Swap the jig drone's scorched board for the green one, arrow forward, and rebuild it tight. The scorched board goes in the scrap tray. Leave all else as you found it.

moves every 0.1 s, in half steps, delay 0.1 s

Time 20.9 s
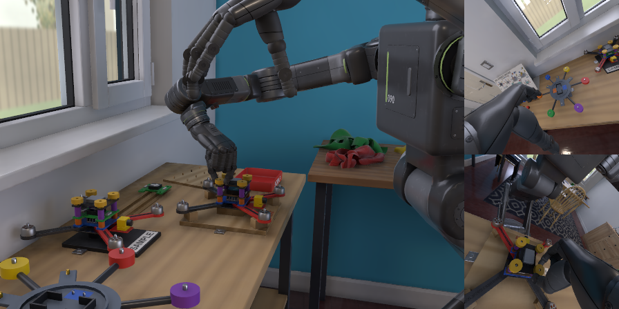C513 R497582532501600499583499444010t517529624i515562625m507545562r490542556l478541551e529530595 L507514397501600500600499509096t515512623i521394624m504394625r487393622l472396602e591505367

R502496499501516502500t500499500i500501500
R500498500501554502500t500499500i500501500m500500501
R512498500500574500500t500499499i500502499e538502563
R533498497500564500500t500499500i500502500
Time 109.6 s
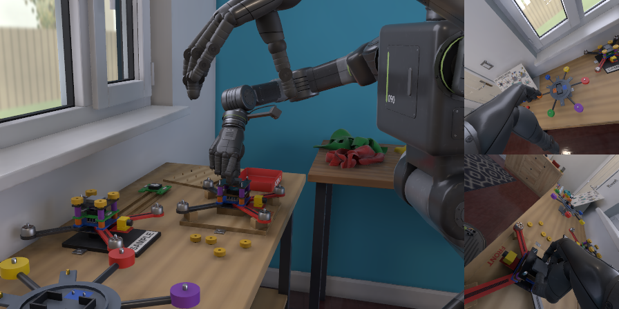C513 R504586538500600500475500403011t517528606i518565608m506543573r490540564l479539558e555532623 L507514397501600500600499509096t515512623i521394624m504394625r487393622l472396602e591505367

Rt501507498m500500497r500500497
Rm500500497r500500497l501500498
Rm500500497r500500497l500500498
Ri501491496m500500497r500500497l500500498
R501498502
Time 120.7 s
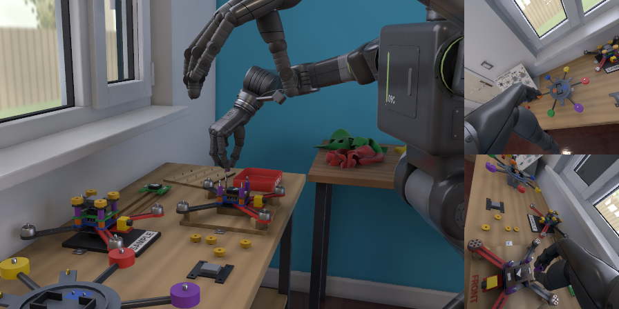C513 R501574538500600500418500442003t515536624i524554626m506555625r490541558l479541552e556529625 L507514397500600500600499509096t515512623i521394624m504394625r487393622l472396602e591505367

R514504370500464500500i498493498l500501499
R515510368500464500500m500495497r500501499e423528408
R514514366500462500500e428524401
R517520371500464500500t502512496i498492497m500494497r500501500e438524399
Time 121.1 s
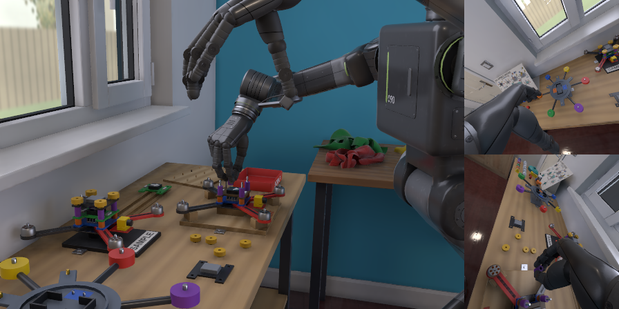C513 R504576512500600500435500424003t515536624i524554626m506554625r490542556l478542551e541535609 L507514397501600500600499509096t515512623i521394624m504394625r487393622l472396602e591505367

R517524371498464501500e447526394
R515532377498464501500e457524396
R514546386498464501500
R512562411498468501500
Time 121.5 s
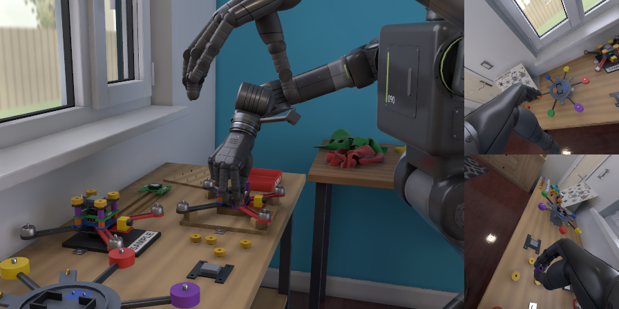C513 R507583484500600501459501409003t515536624i524553626m506554625r490543556l478542551e528541583 L507514396501600500600499509096t515512623i521394624m504394625r487393622l472396602e591505367

R509574442498472501500
R504574470498478501500
R503566489498486501500
R502548499498494501500
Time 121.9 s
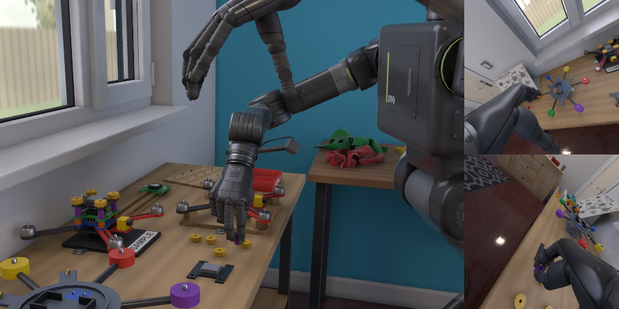C513 R508598475500600500474500403003t516536624i524553626m506554625r490543556l478542551e529547575 L507514397501600500600499509096t515512623i521394624m504394625r487393622l472396602e591505367

R502530503
R502516503500500500500
R501508502
hold
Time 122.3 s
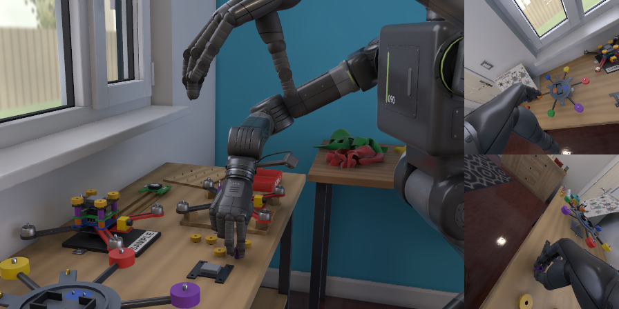C513 R508602475500600500475500403003t516536624i524553626m506554625r490543556l478542551e530549574 L507514397501600500600499509096t515512623i521394624m504394625r487393622l472396602e591505367

R501500502
hold
hold
Rt501512496m500495498
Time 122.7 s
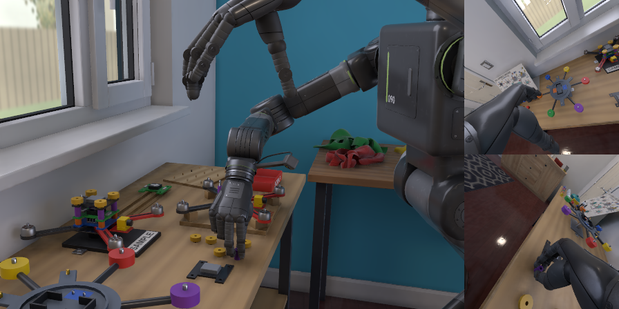C513 R508602475500600500475500403003t515536624i524553626m506554625r490543556l478542551e530549574 L507514397501600500600499509096t515512623i521394624m504394625r487393622l472396602e591505367

hold
R502500503
hold
hold
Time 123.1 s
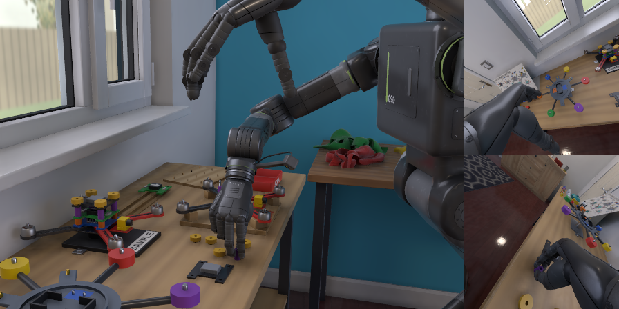C513 R508602475500600500474500403003t515536624i524553626m506555625r490543556l478542551e530549574 L507514396501600500600499509096t515512623i521394624m504394625r487393622l472396602e591505367

hold
Rt501506498i499496498m500497499
Rt501500500i500499500m500499500
Rt500499500i500501500m500501500
Rt500499500i500502500m500502500
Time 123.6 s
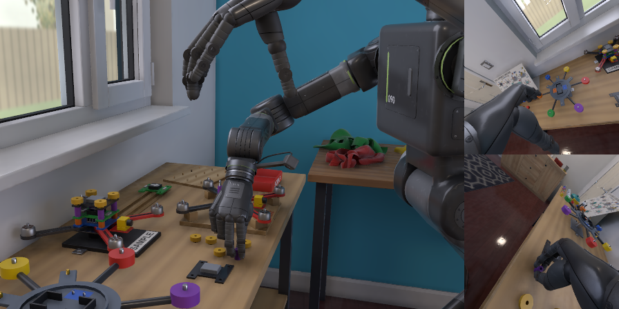C513 R508603475500600500474500403004t515535624i524554626m506555626r490543556l478542551e530550575 L507514396501600500600499509096t515512623i521394624m504394625r487393622l472396602e591505367

Rt500499500i500502500m500503500
Rt500498500i500503500m500503500
Rt500492500i499511500m500509500r500499502l501498502
Rt500492500i499512500m500510500r500498506l501497503
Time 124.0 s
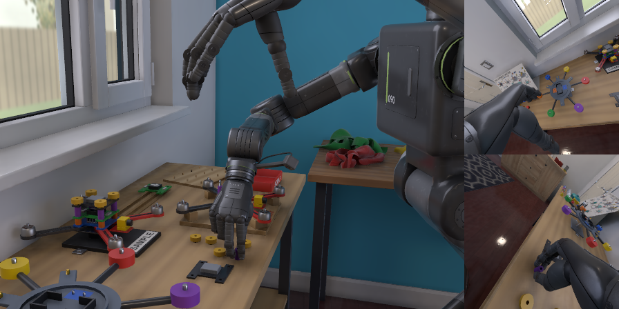C513 R508603475500600500474500403010t515533624i524557626m506559626r490543556l478542551e530550575 L507514396501600500600499509096t515512623i521394624m504394625r487393622l472396602e591505367

Rt500495500i500508500m500507500l500498505
hold
Ri500500499r500500502l501499503
Rr500500502l501500502
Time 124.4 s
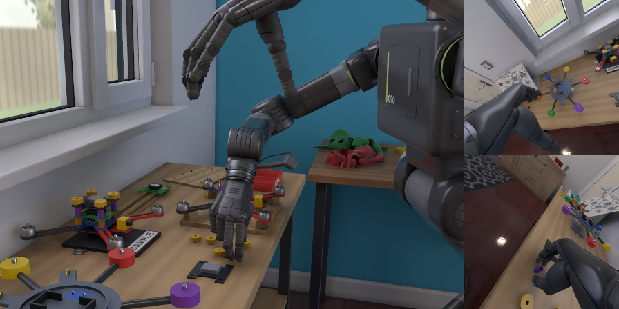C513 R508603475500600500474500403026t515526624i524567626m506567626r490541562l478539557e530550575 L507514397501600500600499509096t515512623i521394624m504394625r487393622l472396602e591505367

R501488502r500500502
R501472502r500500502l500500501
R501448506500506500500r500500502l500500502
R502424512500516500500e487468514
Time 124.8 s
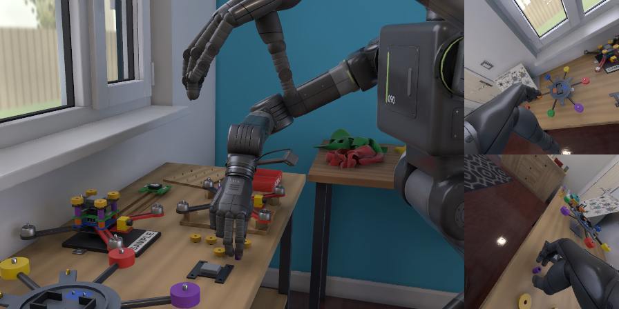C513 R508598475500600500473500404026t515526624i524567625m506567626r490541565l479538559e529548575 L507514396501600500600499509096t515512623i521394624m504394625r487393622l472396602e591505367

R502412531500526500500e490464531
R503416558500534500500
R504434585500538500500
R505450610500542500500
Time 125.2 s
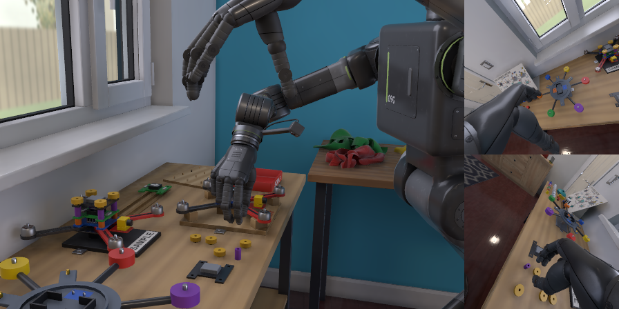C513 R508582485500600500454500411026t515526624i524567625m506567626r490541566l479539560e529542585 L507514396501600501600499509096t515512623i521394624m504394625r487393622l472396602e591505367

R506464625500544500500
R507472630500544500500
R507476622500540500500
R507480613502538499500e554472587
